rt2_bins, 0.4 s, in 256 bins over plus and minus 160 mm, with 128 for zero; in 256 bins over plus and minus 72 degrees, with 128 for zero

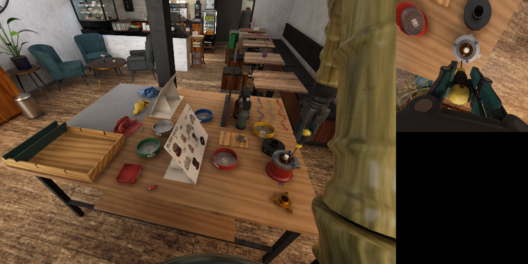R 545 -632 331, 0 0 -100, -36 -93 0, 31. Base. Head -16 40. Camera 132 -25 818, 74 -21 -64, -27 -96 0

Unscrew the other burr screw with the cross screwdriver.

0 134 124 123 128 128 127 254 128 128 128 128 128
